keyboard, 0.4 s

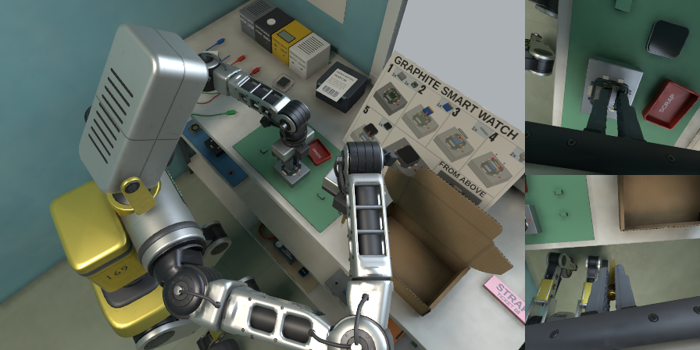R 139 786 362, 1 100 1, 76 0 -65, 8. L 35 964 597, -1 100 0, 75 0 67, 14. Base. Camera 1017, -4 86 50, 100 5 0

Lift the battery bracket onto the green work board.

R> x8 L> x5
